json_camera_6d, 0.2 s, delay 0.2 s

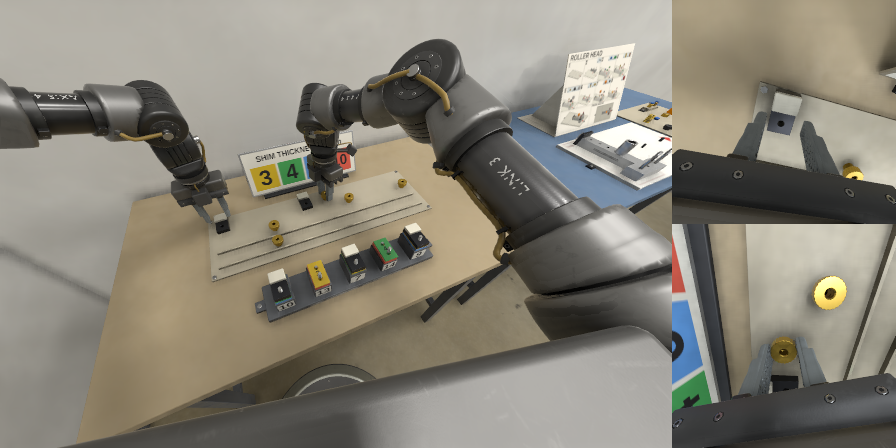R -33 -96 706, -1 63 78, 63 61 -49, 29. L -328 -26 618, 0 64 77, 90 -33 27, 42. Base. Head -10 50. Camera 1363, 0 -64 -77
{"right": {"position": [-0.033, -0.096, 0.706], "rotation": [0.776, -0.485, 0.403, 0.631, 0.605, -0.486], "gripper": 0.029}, "left": {"position": [-0.328, -0.026, 0.618], "rotation": [-0.426, -0.697, 0.576, 0.905, -0.328, 0.272], "gripper": 0.042}, "base": [0.000, 0.000, 0.000], "head": [-0.173, 0.881]}

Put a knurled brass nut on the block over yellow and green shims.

{"right": {"position": [-0.033, -0.098, 0.704], "rotation": [0.776, -0.485, 0.402, 0.630, 0.604, -0.488], "gripper": 0.000}, "left": {"position": [-0.329, -0.026, 0.618], "rotation": [-0.426, -0.697, 0.576, 0.905, -0.328, 0.272], "gripper": 0.042}, "base": [0.000, 0.000, 0.001], "head": [-0.175, 0.881]}
